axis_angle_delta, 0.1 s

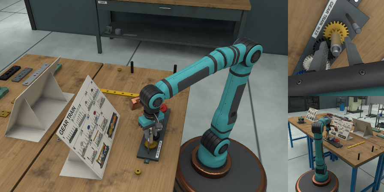R 332 387 943, 0 0 -100, 56 83 0, 34. Base. Camera 14 1190 1818, 32 -73 -60, -91 -40 0

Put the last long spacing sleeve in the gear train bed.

position: 0.0 0.0 1.4
base: 0.0 0.0 0.0
